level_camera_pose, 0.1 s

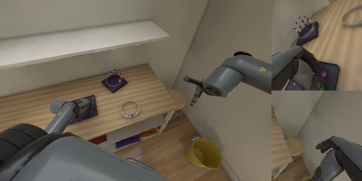R 306 427 309, 0 100 0, 61 0 79, 96, tips 17 -13 122, 29 106 123, 6 107 125, -18 107 121. L -335 673 361, -1 100 0, -37 0 -93, 23, tips 17 -27 123, 25 -67 125, 6 -66 125, -13 -40 67. Camera 1500, 0 78 63, 100 0 0
R576607327500600500561500579096t500500500i500500500m500500500r500500500 L416668340499600500463500407023t500500500i500500500m500500500r500500500

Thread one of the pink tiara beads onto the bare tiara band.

L417671341t500499500m500501500
